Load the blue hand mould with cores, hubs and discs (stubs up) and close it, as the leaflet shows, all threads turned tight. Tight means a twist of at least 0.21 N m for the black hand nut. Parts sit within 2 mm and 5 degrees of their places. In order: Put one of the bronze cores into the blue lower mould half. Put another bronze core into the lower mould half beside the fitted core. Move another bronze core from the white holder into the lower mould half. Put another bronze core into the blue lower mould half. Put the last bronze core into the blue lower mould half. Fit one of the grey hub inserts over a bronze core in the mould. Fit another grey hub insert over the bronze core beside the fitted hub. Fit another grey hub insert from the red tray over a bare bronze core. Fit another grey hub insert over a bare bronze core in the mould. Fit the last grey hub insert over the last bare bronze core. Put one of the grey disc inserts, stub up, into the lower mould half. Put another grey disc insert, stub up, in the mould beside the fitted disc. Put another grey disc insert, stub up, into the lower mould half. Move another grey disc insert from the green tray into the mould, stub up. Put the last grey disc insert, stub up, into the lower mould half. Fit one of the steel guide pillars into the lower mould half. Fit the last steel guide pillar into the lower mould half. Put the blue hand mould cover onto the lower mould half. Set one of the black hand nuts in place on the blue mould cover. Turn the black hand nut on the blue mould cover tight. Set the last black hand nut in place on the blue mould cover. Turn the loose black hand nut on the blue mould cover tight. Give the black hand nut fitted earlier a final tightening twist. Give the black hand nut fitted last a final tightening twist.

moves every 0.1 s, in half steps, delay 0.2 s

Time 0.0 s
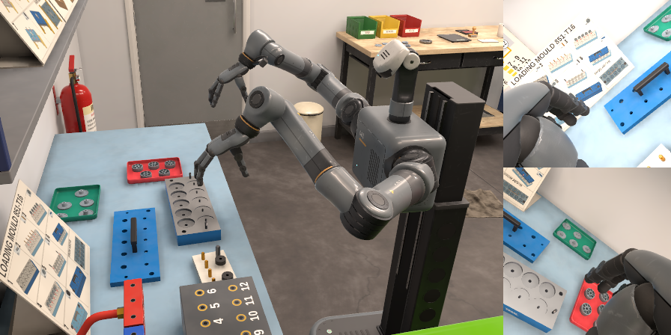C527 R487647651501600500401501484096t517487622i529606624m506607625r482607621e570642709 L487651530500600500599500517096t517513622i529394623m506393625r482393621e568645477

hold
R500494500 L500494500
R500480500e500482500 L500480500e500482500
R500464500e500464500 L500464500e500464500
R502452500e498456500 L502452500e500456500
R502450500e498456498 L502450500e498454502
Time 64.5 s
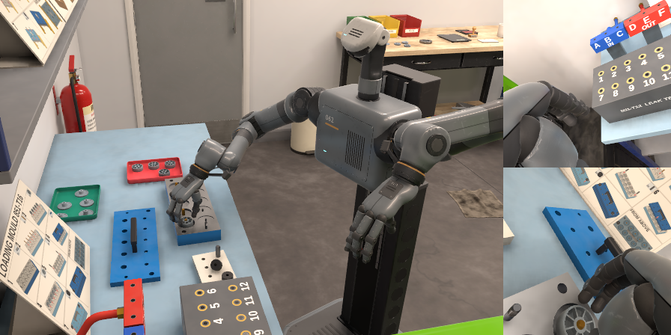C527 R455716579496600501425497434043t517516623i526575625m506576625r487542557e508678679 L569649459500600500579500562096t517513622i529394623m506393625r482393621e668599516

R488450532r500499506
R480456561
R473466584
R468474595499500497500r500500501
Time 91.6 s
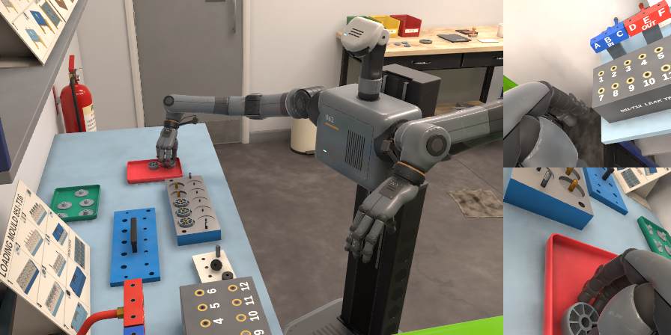C527 R425727694500600500470500405039t517517624i526572625m506572625r487541566e510664691 L569649459500600500579500562096t517513622i529394623m506393625r482393621e668599516

R501480498t501508499m500497499
R501466494i500497500m500496499r500500497
R501458483r500500497
R503456458500504500500
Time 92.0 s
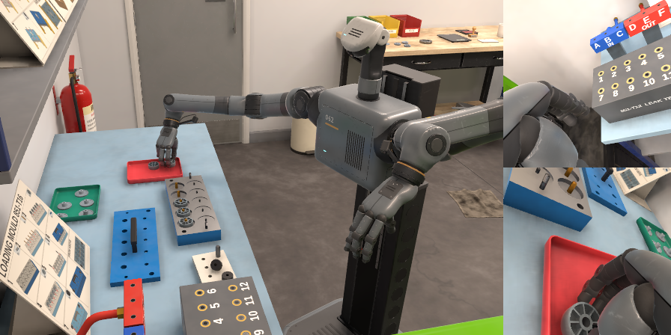C527 R425725694500600500470500405038t517518623i526572624m506572625r487541564e511664692 L569648459500600500579500562096t517513622i529394623m506393625r482393621e668599516

R504456430498510499500t500507499r500500497e539490530
R507456414497512501500e539488530
R509458408499512502500t500508499r500501497
R512466405499512502500t500509499i500496499m500495499
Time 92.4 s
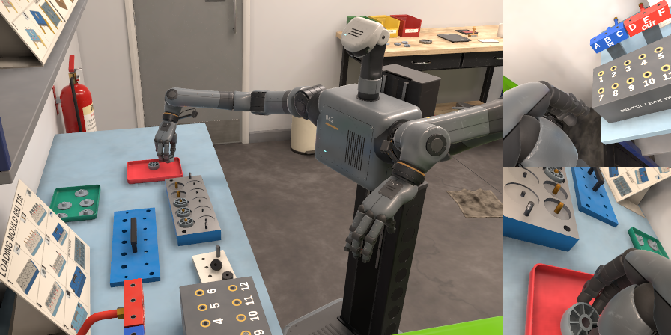C527 R425716685500600500466500406038t517518623i526572625m506572625r487541561e517662697 L569649459500600500579500562096t517513622i529394623m506393625r482393621e668599516

R516476402499512502500t501510499m500495498r500501498
R520484402497512501500r500501498
R527490403497512501500
R530494404499512502500e511492509
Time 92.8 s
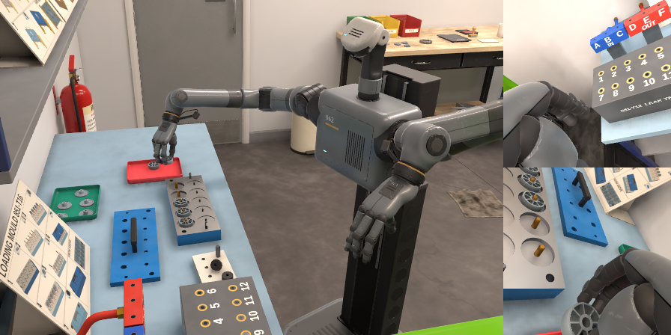C527 R428708664498600501458500409037t517518623i526572625m506572625r487542558e523660701 L569649459500600500579500562096t517513622i529394623m506393625r482393621e668599516

R534498406499514502500
R540500406498514499500
R541500409497514501500
R538508421499512502500
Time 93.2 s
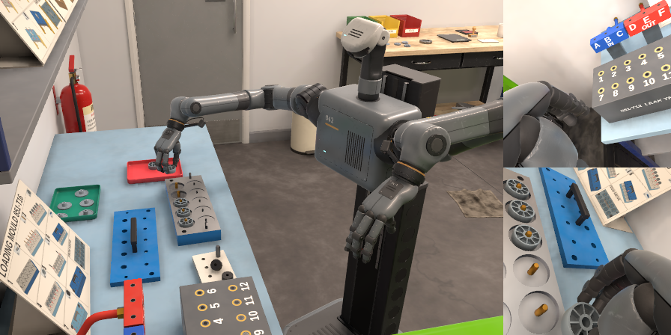C527 R434707643497600501449499414037t517518624i526572625m506572624r486543556e526659703 L569649459500600500579500562096t517513622i529394623m506393625r482393621e668599516

R534516436499510502500
R520522463
R508524486
R501514498t501508499m500496499
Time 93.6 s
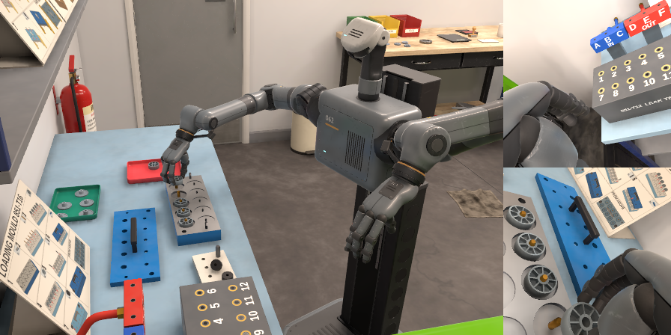C527 R443708625496600501441499419037t517518624i526572625m506572624r486543556e526659703 L569648459500600500579500562096t517513622i529394623m506393625r482393621e668599516

R500504500t501507499i500497499
R500500500
Rt500507499
Ri500497500m500497499r500500501
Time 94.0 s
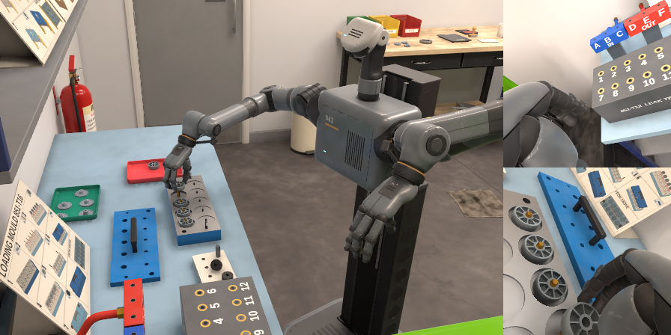C527 R444711623496600500441498420037t517518624i526572625m506572624r486543556e526660702 L569648459500600500579500562096t517513622i529394623m506393625r482393621e668599516

R499502502501500498500
R499504502503500499500
R500506500503500499500
R500506500503500499500
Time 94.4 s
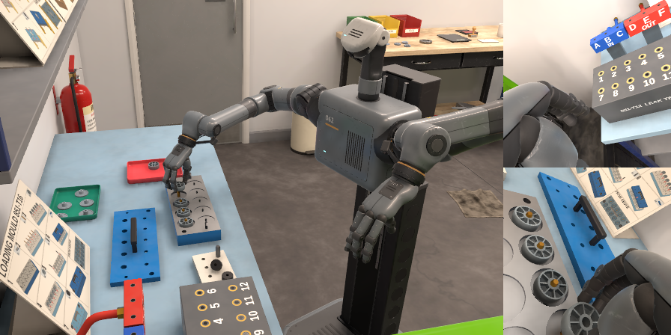C527 R444712624497600500441498420038t517518623i526572625m506572624r486543557e525660702 L569649459500600500579500562096t517513622i529394623m506393625r482393621e668599516

R500508500
R500510500
R500510500
R500508500
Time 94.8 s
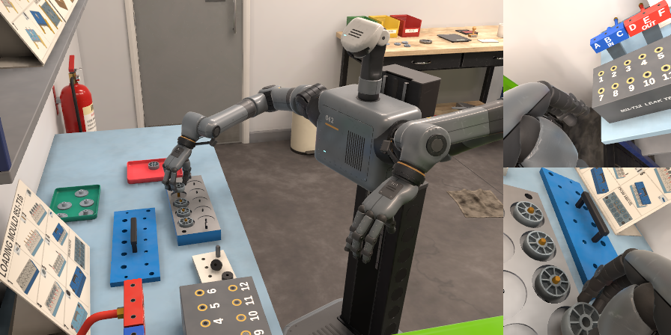C527 R444713624497600502441500420038t517518623i526572625m506572624r486543557e525660702 L569649459500600500579500562096t517513622i529394623m506393625r482393621e668599516

R500510500
R500510500
R500510500
R500510500
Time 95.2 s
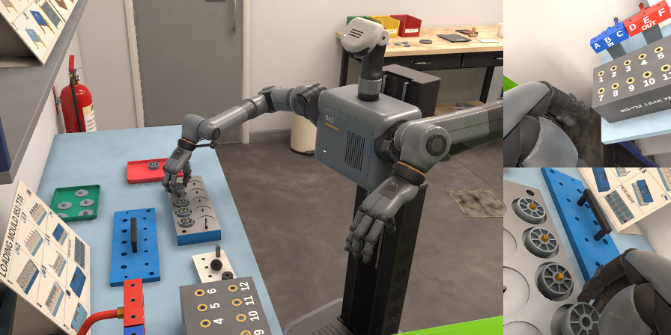C527 R444715624497600502441500420038t517518623i526572625m506573624r486543557e525661702 L569648459500600500579500562096t517513622i529394623m506393625r482393621e668599516

R500510500
R500510500
hold
hold
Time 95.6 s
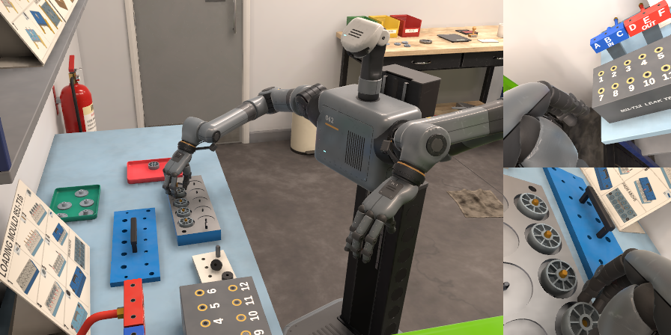C527 R444718623497600502441500420038t517518623i526572625m506573624r486543557e525662701 L569648459500600500579500562096t517513622i529394623m506393625r482393621e668599516

hold
Rt501504500i500498500m500498500
R499498502t501500500i500499500m500499500
Rt500499500i500501500m500501500
R500496500t500498500i500502500m500502500
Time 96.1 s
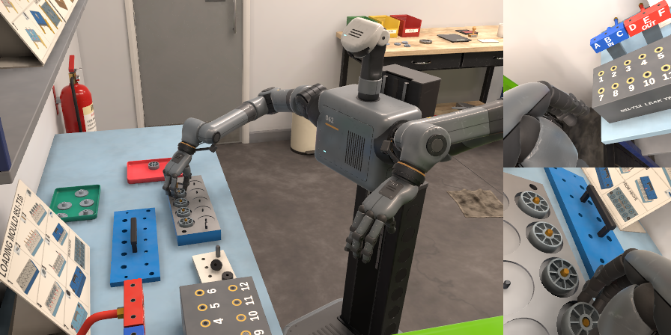C527 R444718623497600502441500420038t517518623i526572625m506573625r486543557e525662701 L569649459500600500579500562096t517513622i529394623m506393625r482393621e668599516

R500490500t499498500i500503500m500503500
R502482501t500497500i500503500m500503500
R502476501501500498500t500493500i501509500m500508500r500499503
R499470502t500495500r500499505
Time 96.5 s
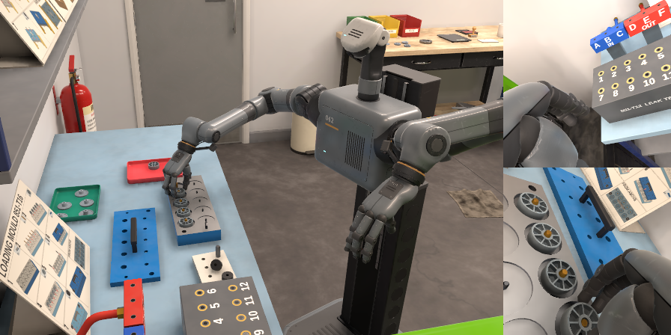C527 R444717624497600502441500420042t517516624i526574625m506575625r486543557e525662701 L569649459500600500579500562096t517513622i529394623m506393625r482393621e668599516

R493462512500502500500r500499505
R483460530r500499505
R469476556498504499500r500499505
R459492580
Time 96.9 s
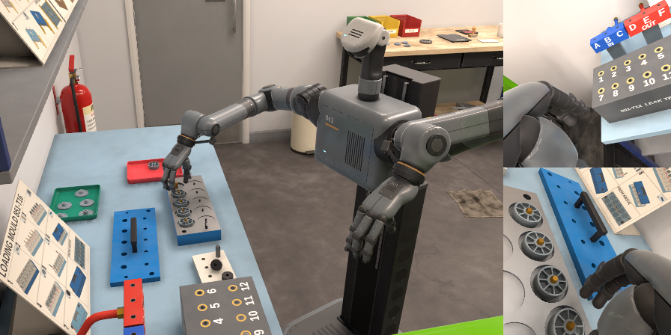C527 R443711625498600502440501420055t517511624i527583625m506582625r487541562e525659702 L569649459500600500579500562096t517513622i529394623m506393625r482393621e668599516

R453500589501504498500e507492505
R453500589501506498500
R454498587500506500500
R454498587500506500500
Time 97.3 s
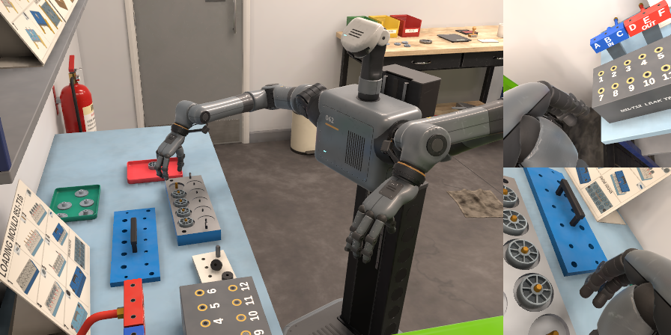C527 R435708641499600502438500422056t517510624i527583625m506583625r487540566e526658703 L569648459500600500579500562096t517513622i529394623m506393625r482393621e668599516

R453502589500506500500
R453506589500506500500
R455514590501506498500
R456518588
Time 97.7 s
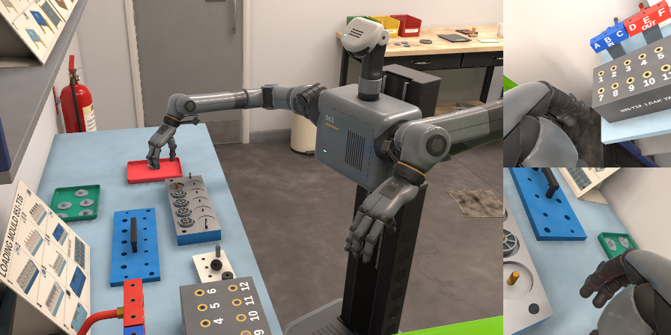C527 R425708660499600501434500424056t517510624i527583625m506583625r487540566e524659702 L569649459500600500579500562096t517513622i529394623m506393625r482393621e668599516

R455524585500504500500
R456530581500506500500
R465538572500506500500
R471540557
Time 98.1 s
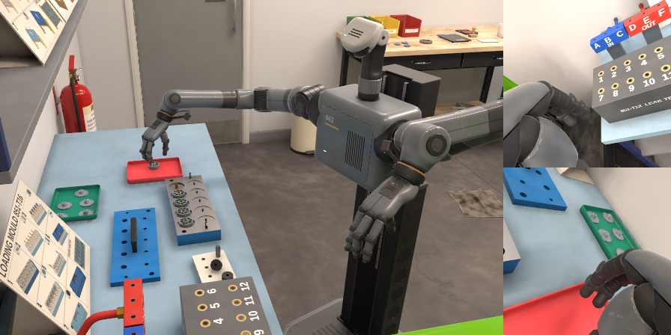C527 R415712679500600500432500427056t517510624i527583625m506583625r487540566e517660697 L569648459500600500579500562096t517513622i529394623m506393625r482393621e668599516

R483536534
R494526513502502501500
R501514503
hold
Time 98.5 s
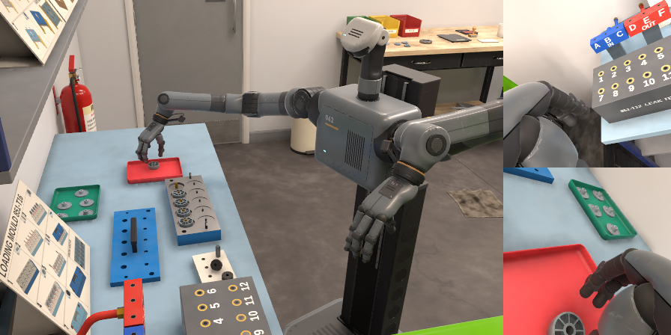C527 R408720691501600499431500428056t517510624i527583625m506583625r487540566e508662689 L569648459500600500579500562096t517513622i529394623m506393625r482393621e668599516

R500500500
hold
Rt500503500i500498500m500497500
R502506496t500505500i500496500m500495500
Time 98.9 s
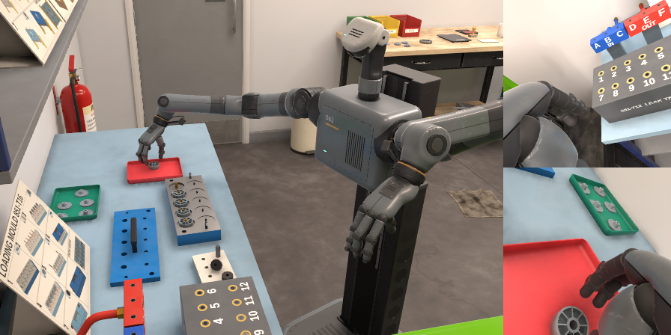C527 R409722692500600500430500429056t517510624i527583625m506583625r487540566e508663689 L569648459500600500579500562096t517513622i529394623m506393625r482393621e668599516

R502512494t500505500i500496500m500495500
R502518496t500504500i500495500m500495500
R500520500t500504500i500495500m500494500
R500518500t500504500i499495500m500494500
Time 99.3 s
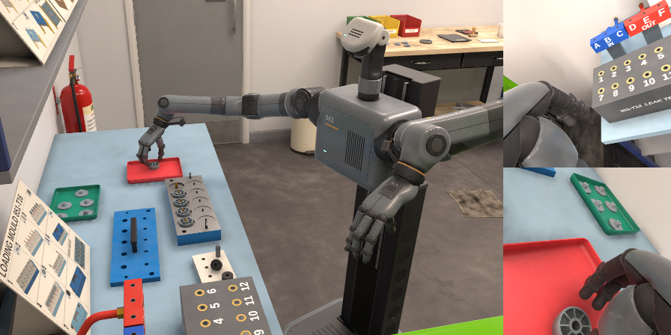C527 R409723691500600500430500429049t517514624i527580625m506579625r487540566e508664689 L569649459500600500579500562096t517513622i529394623m506393625r482393621e668599516

R500514500t500504500i499494500m500494500
R500508500t500504500i499494500m500494500
Rt500500499i500499500m500499500
Rt500505499i500499499m500499499
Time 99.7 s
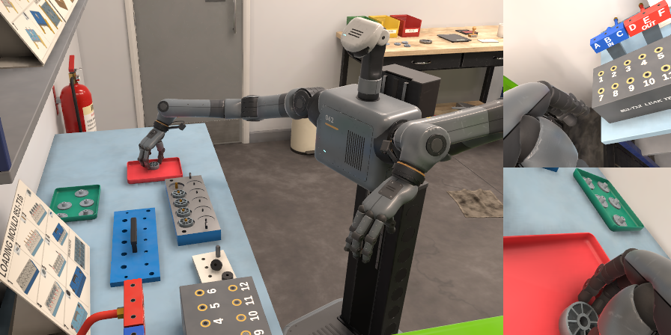C527 R409727691500600500430500429039t517518624i526574625m506572625r487540566e507665687 L569649459500600500579500562096t517513622i529394623m506393625r482393621e668599516

R500500500t501510499i500497499m500497499r500500497
R500492500t501512499i500495499m500495498
R500480500r500500497
R502468494t501511498i499493499m500494498r500500497e513484516
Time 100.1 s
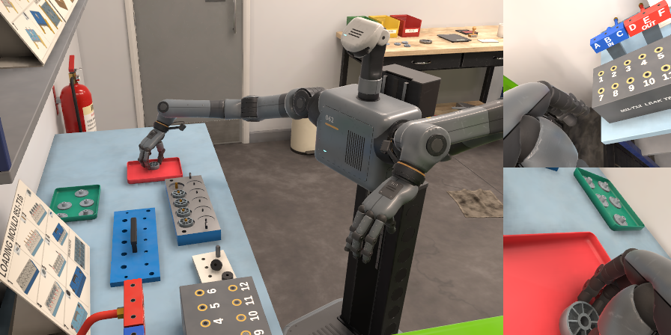C527 R409727691500600500430500429037t517519623i526573625m506571625r487540565e507665687 L569649459500600500579500562096t517513622i529394623m506393625r482393621e668599516

R507458483r500500497e519480526
R518456462r500500497
R527458438499500502500
R536460422r500501497
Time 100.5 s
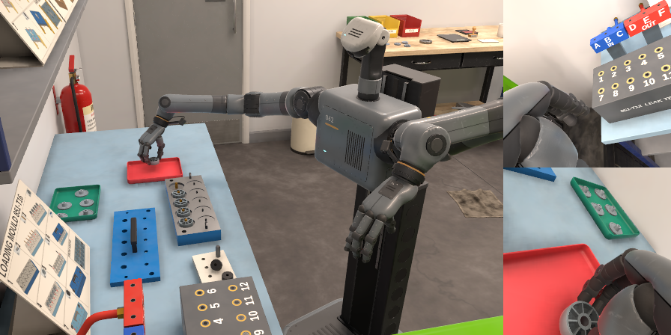C527 R410720688500600500430500429036t517519623i526573625m506571625r487541561e510662691 L569648459500600500579500562096t517513622i529394623m506393625r482393621e668599516

R539462414
R542466413500498500500
R543472414r500501498
R547480416500500500500
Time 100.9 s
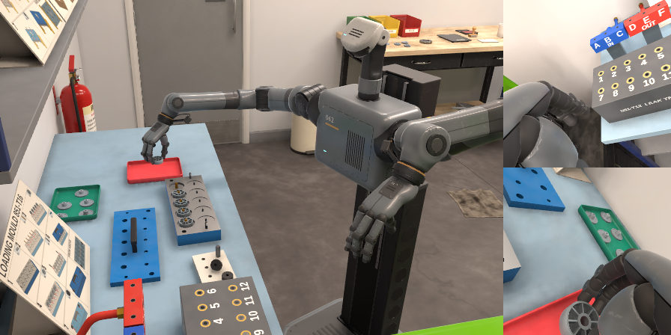C527 R418711671499600501430500429036t517519623i526573625m506571625r487541558e520659699 L569648459500600500579500562096t517513622i529394623m506393625r482393621e668599516

R552486415e530490517
R557492418499500502500e526490516
R559498423
R553510432500498500500
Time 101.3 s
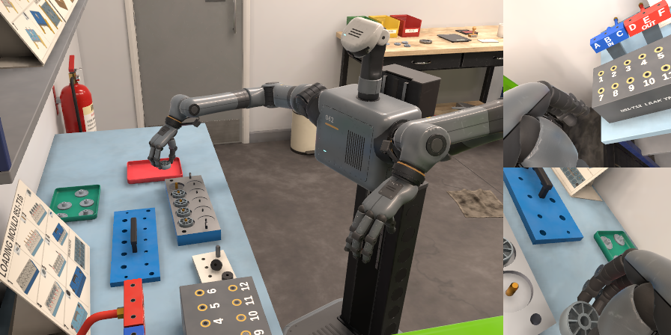C527 R428707653498600501430500429036t517519623i526573625m506571625r486542556e526657703 L569649459500600500579500562096t517513622i529394623m506393625r482393621e668599516

R543518445
R525522467500500500500
R509522489
R501514498
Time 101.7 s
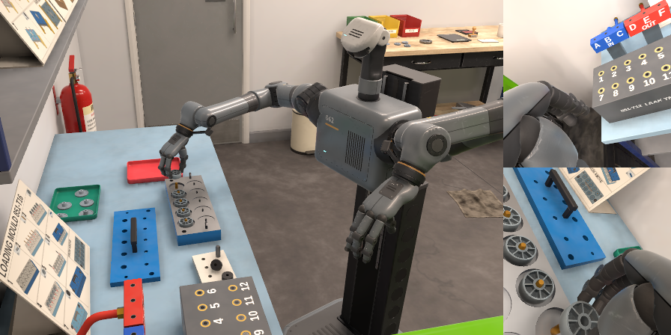C527 R439709639498600502430500429036t517519623i526573625m506571624r486542556e530657705 L569648459500600500579500562096t517513622i529394623m506393625r482393621e668599516

R500506500
hold
hold
hold
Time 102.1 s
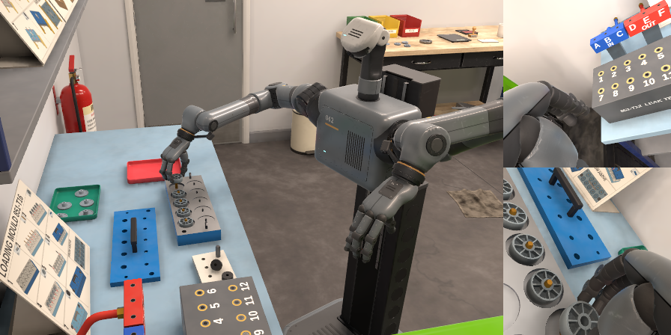C527 R440712638498600502430500429036t517519623i526573625m506571624r486542556e530658705 L569648459500600500579500562096t517513622i529394623m506393625r482393621e668599516

R499504502
R498508504
R499510502
R500510500
R500510500
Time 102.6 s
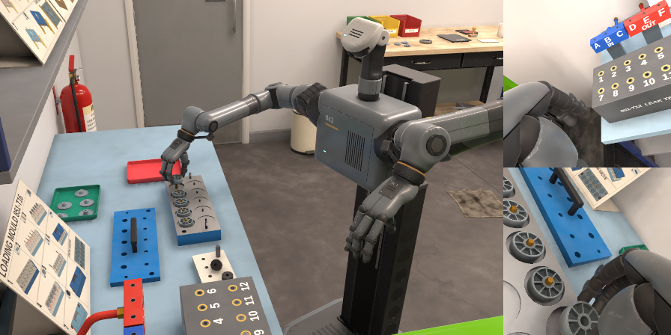C527 R440713639498600502430500429036t517519623i526573625m506571624r486542556e531658705 L569648459500600500579500562096t517513622i529394623m506393625r482393621e668599516

R500510500
R500510500
R500510500
R500510500
